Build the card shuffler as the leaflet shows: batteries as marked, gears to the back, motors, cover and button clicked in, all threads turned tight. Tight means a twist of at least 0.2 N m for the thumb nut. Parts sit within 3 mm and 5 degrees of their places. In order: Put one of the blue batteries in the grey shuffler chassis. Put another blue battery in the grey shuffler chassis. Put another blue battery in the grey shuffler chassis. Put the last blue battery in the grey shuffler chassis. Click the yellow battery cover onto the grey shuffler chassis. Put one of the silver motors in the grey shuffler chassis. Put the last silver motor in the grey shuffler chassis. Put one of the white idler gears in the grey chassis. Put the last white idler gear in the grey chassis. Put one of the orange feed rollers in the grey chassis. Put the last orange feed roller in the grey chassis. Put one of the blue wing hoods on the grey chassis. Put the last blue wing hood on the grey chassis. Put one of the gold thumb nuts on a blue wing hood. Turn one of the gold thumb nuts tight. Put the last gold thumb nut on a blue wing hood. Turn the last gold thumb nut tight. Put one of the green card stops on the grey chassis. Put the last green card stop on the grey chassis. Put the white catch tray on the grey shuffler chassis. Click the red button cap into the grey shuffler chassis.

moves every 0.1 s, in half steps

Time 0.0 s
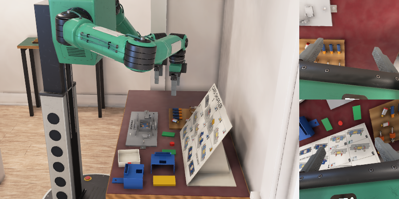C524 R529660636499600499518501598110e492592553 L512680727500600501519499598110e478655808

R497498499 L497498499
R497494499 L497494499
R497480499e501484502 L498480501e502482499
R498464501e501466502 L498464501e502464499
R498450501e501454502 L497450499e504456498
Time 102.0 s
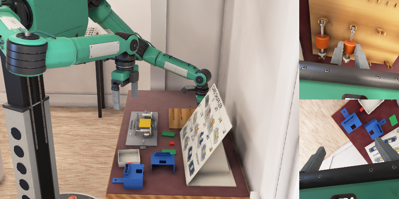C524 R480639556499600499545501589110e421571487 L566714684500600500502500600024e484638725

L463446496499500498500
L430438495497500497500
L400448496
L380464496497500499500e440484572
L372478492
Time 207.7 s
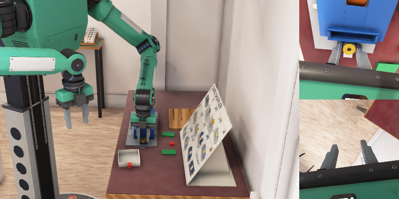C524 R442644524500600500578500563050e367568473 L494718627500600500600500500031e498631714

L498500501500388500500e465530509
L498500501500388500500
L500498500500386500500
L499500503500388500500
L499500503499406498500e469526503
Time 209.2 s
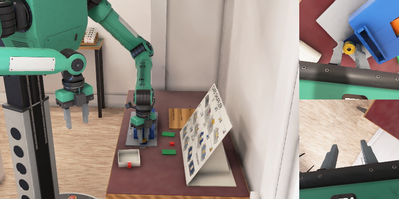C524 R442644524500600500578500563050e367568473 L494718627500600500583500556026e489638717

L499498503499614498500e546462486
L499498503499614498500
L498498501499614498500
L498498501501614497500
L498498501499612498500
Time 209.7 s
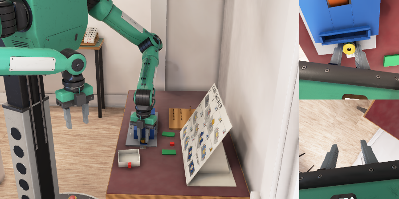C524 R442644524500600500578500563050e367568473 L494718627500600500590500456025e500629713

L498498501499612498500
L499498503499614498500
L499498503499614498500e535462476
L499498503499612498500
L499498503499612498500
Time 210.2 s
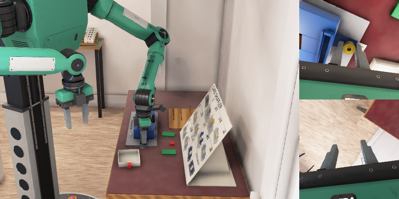C524 R442644523500600500578500563050e367568473 L494718627499600500507500400025e509620708

L499498503499614498500
L499498503499614498500
L499496503499614498500
L499496503499612498500
L499496503499614498500
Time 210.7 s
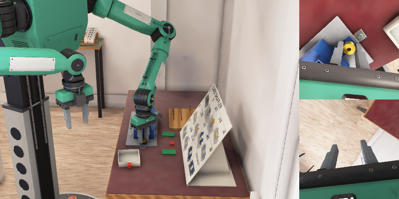C524 R442644523500600500578500563050e367568473 L494718627500600500417500445025e516611700

L501496502499614498500
L501496502500606500500
L501496502500568500500
L501496502499526498500
hold
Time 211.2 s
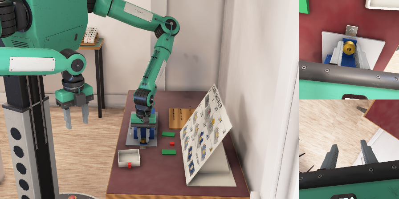C524 R442644523500600500578500563050e367568473 L494718627500600500400500503025e520604694

hold
L501496502500498500510
L501496502500498500505
L501496502499490498500
L498498501499452498500
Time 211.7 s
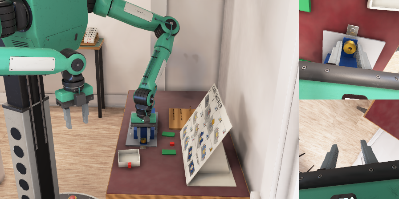C524 R442644524500600500578500563050e367568473 L494718628500600500400500496030e520604694

L498500501500412500500e484528524
L497500503501392502500
L499500503500388500500
L499500503500388500500
L499500503500388500500
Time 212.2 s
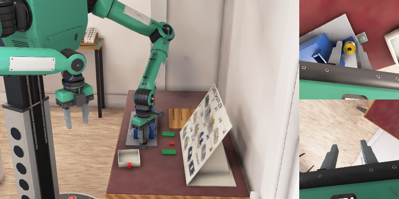C524 R442644524500600500578500563050e367568473 L494718628500600500449500414030e514613702

L498498501500388500500
L498498501500388500500
L498500501500386500500e475532522
L498500501500388500500
L498498501500390500500
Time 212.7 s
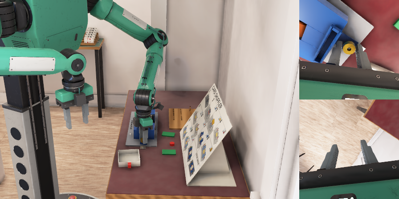C524 R442644524500600500578500563050e367568473 L494718627500600500548501412030e507622709

L496498502500388500500
L499500503499388498500
L499500503499388498500e469530514
L498500501500388500500
L498500501498386501500
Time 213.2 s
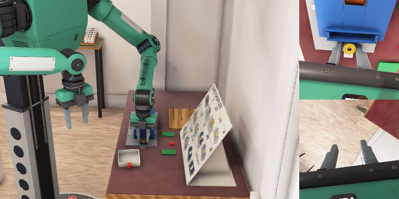C524 R442644524500600500578500563050e367568473 L494718627500600500600500497030e498631714

L499500503500388500500
L498498501500390500500e466530506
L500498500500390500500
L501500502500388500500
L499500503500388500500
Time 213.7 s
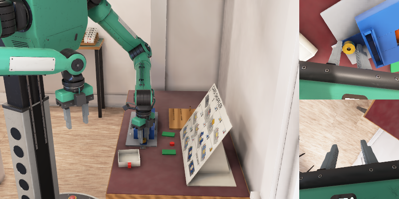C524 R442644524500600500578500563050e367568473 L494718627500600500553500585030e487640717

L497500503500388500500e455532502
L499498503500388500500
L501500502499392498500
L498500501499408498500
L497500503500426500482e467522495
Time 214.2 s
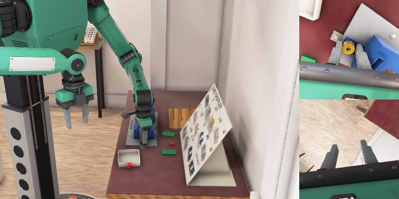C524 R442644524500600500578500563050e367568473 L494718627500600500463500593030e474648717

L499498503500460500500
L499498503500486500500
hold
L497500503500506500500
L497500503500530500500
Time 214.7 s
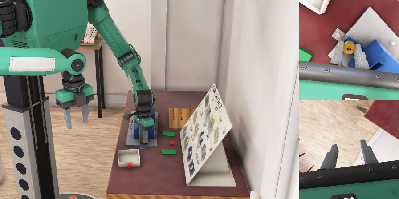C524 R442644524500600500578500563050e367568473 L494718627500600500455500589024e472650717

L497500503500558500500
L497500503500586500500
L497500503500604500500
L497498503500614500500e556462499
L497498503499616498500
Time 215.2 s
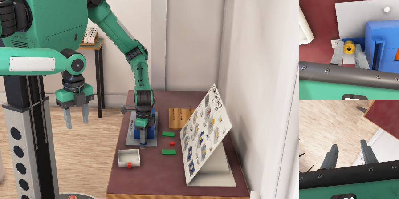C524 R442644524500600500578500563050e367568473 L494718627500600500538500593024e482643717

L497498503499616498500
L497498503500614500500
L497498503502614499500e547464488
L497498503502614499500
L497498503500614500500
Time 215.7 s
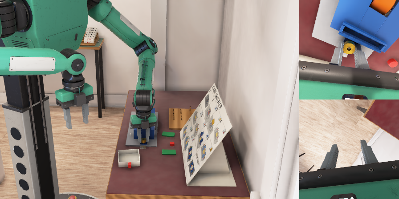C524 R442644524500600500578500563050e367568473 L494718627500600500599500515024e494634715

L497498503500616500500
L497498503499616498500
L497498503499618498500e541462480
L497498503500618500500
L496498502500616500500
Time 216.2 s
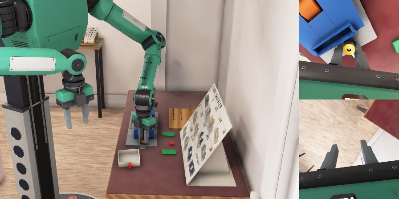C524 R442644524500600500578500563050e367568473 L494718627500600500563500422025e504625711

L496498502499616498500
L499496503499608498500
L499496503500570500500
L499498503500526500500
hold
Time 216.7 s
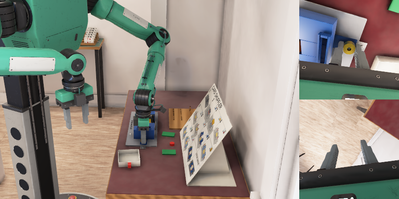C524 R442644523500600500578500563050e367568473 L494718627500600500506500400024e509619707

hold
L499498503500542500500
L499498503499586498500
L501496502499606498500
L501496502500604500500e529462468
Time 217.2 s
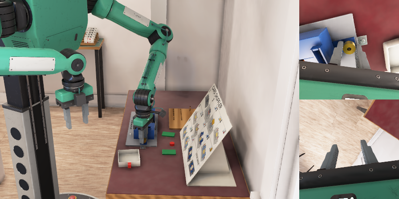C524 R442644524500600500578500563050e367568473 L494718627500600500450500413026e513615704

L501496502500568500500
hold
L499498503500504500500
hold
L499498503500498500507
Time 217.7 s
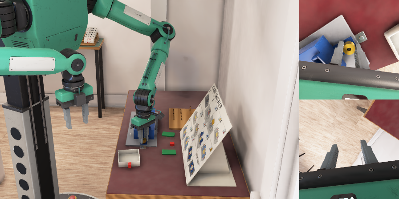C524 R442644524500600500578500563050e367568473 L494718627500600500433500426024e515612701

hold
hold
L499498503
L499496503
L498480501
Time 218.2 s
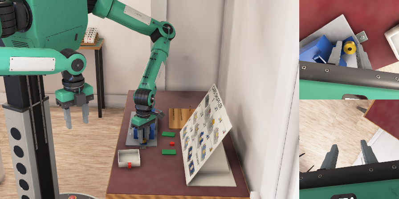C524 R442644524500600500578500563050e367568473 L494718628500600500434500425031e515612702

L499464498500496500500
L505454491501480502500
L512454482500458504540
L518466472501434508540
L526484469502418514530
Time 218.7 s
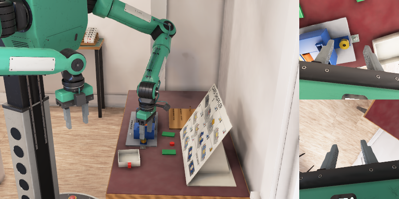C524 R442644524500600500578500563050e367568473 L497708623495600500466499406074e516609703

L528496470502412519500
L531500471499408522500e490518502
L530504474495410524500e487518510
L533504477491412526500e483520521
L533506481485414526500e479522531
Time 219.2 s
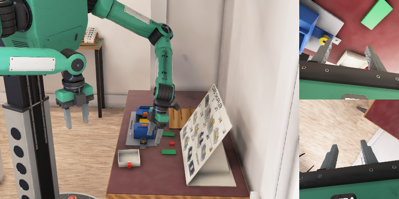C524 R442644524500600500578500563050e367568473 L506708615478596485547497412074e513614705

L538504481481414526500
L541502484474414526500
L545500487469416524500
L547500493465422520500
L546498495463428514500
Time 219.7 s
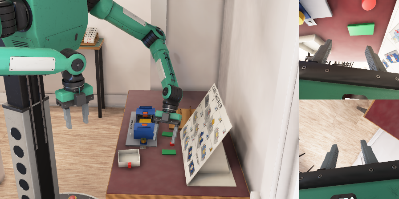C524 R442644524500600500578500563050e367568473 L518709610484582445596499471074e504621719

L537496499468442507500e467516540
L525498502476460504500e478512525
L516500502483478501500
L508504503491488500500
L503504501496494500500
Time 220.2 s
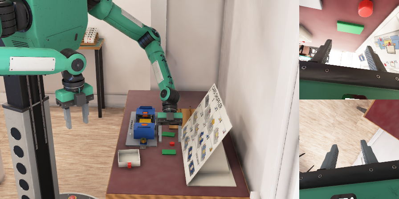C524 R442644524500600500578500563050e367568473 L523709610499571430600500498074e498624726

L498504501
hold
hold
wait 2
L495514498
L492530497
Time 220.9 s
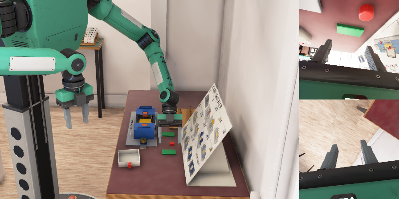C524 R442644524500600500578500563050e367568473 L523712610499571429600500499074e497625725

L493536499
L496534500
L496528502
L498516501
L499508503
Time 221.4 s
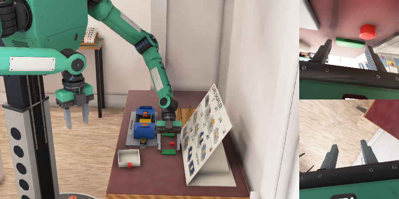C524 R442644524500600500578500563050e367568473 L522719610499570429600500499074e495630722

L499504503502498499460
L498500501500498500460
L500498500499500498460
L498500501500500500490
L498496501500500500490
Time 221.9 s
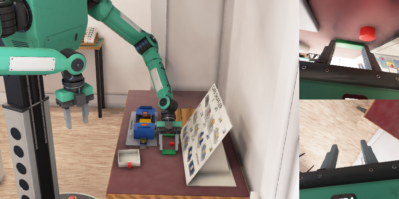C524 R442644524500600500578500563050e367568473 L522720610499571429600500499058e495631721

L498482501500500500490
L496466502503502503500
L485450505514506518500
L473442508526508534500e544452492
L459444516542512547500
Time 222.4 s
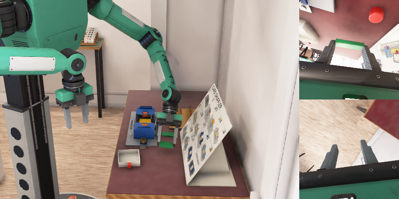C524 R442644524500600500578500563050e367568473 L519709611484579440598517497058e500623722

L447454523556514554500
L437460530568516551500
L434462538575518542500
L435464546581520526500
L440468552585522509500e541470399
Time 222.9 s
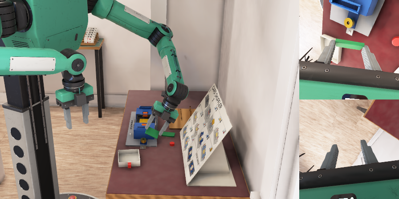C524 R442644524500600500578500563050e367568473 L503700621451587502587548507058e512615706

L446472556585526489500
L457476556579530472500
L466480552569532459500
L475484543556530454500
L485488531539526459500e500496426
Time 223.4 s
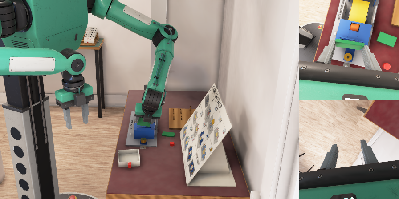C524 R442644523500600500578500563050e367568473 L494695634487576563599513504058e517610682

L492494521526518469500e498498444
L497500512514510481500
L497506508507506491500
L498506505
L498506505
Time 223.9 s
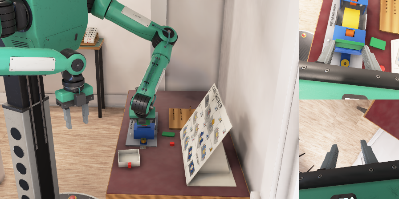C524 R442644524500600500578500563050e367568473 L494696636502571571600500497058e517611674

hold
L499500503
hold
hold
L502500505
L505502507503500501500
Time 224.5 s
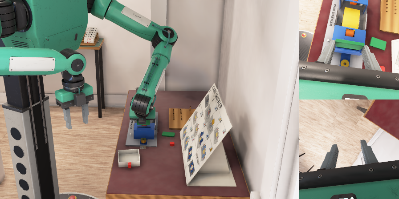C524 R442644523500600500578500563050e367568473 L494696637502571571600500497058e516611674

L503504507502502504500
L500506504501502508500
L499508503500500509500
L498512501500500509500
L499512503
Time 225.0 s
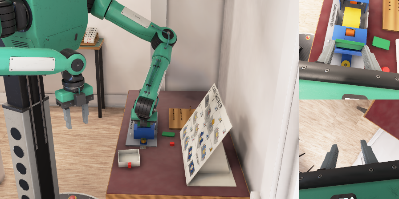C524 R442644523500600500578500563050e367568473 L494699637498570572600507497058e516612674

L499508503
L502504504
L503502503
L503500501500500496500
L501500502499500492500
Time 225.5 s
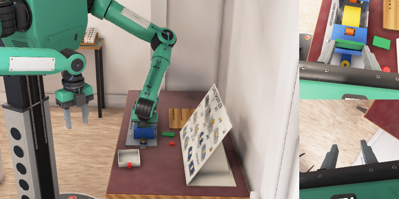C524 R442644524500600500578500563050e367568473 L495700637499570572600505497058e515613674

L499502503498500490500
L499504503500500491500
L499508503
L499510503499500498500
L499508503
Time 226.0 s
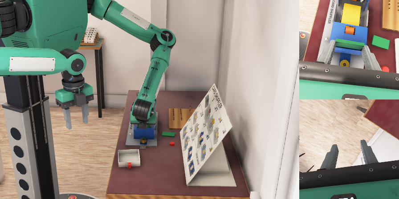C524 R442644523500600500578500563050e367568473 L495702637502570571600500497058e515614673

L499504503
hold
hold
L499502503500500500510
L499502503500500500507
hold
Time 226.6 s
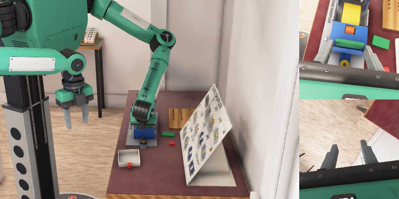C524 R442644523500600500578500563050e367568473 L495703637502570572600500497068e514614673

hold
L499488503
L499474503
L502452504496500500500
L506428504488500503500e532438523
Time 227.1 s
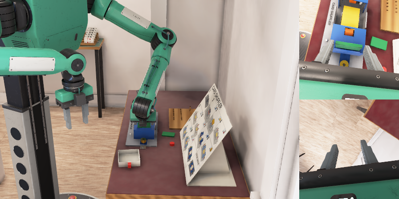C524 R442644523500600500578500563050e367568473 L495697637502571571600500497065e516612675

L524426511472500506508e543410553
L543452518451502508500
L558486529432504510500
L567514534420506511500
L570536535414508509500
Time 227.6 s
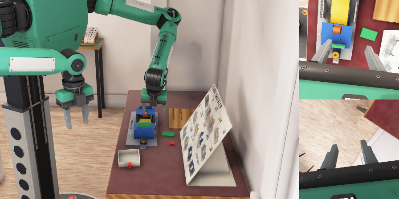C524 R442644524500600500578500563050e367568473 L506689642496595530600506493073e521594707

L570550535411510506500e436488674
L565556533418510503500e436496633
L556560532430510500500
L541558524451506497500
L526552515471502498500
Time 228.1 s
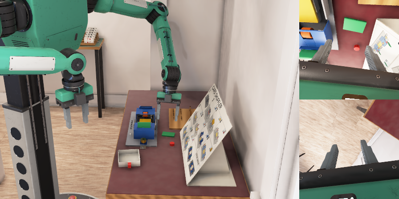C524 R442644524500600500578500563050e367568473 L522703649492593465598502481073e507594738

L512540508484502498500
L502528504
L498516501
L498510501
L498504501
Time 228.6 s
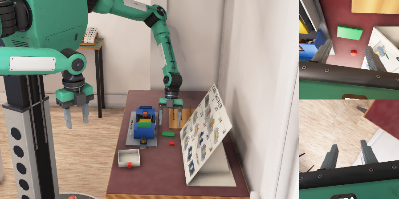C524 R442644524500600500578500563050e367568473 L524711650492591458598500480073e506598738

hold
hold
L496514502
L495528502500498500500
L495536502
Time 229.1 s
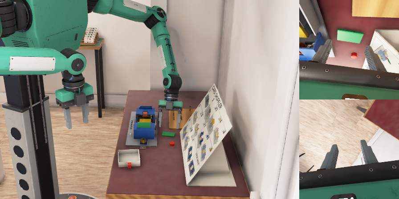C524 R442644524500600500578500563050e367568473 L523714650492591458598500481073e506600737

L496534502
L498526501
L498516501
L498508501
L498504501500500500460
